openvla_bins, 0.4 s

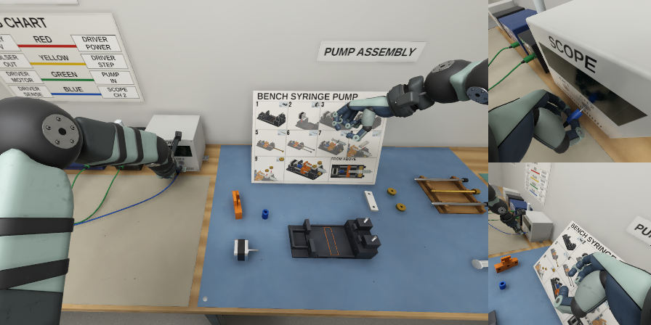R 235 -67 508, -40 77 50, -43 -64 64, 12, tips 14 22 90, 15 57 92, 5 37 62, -9 33 55. L -220 32 728, 45 27 85, 89 -8 -44, 2, tips 17 -28 90, 16 -47 92, 6 -38 52, -8 -36 47. Base. Head 0 45. Camera 569, 0 -70 -71

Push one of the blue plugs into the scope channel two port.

128 128 128 128 128 128 38 128 128 128 128 128 128 128 128 128 128 128 128 130 126 126 99 117 117 0 128 122 125 129 133 124 128 128 129 128 128 128 128 128 128 128 128
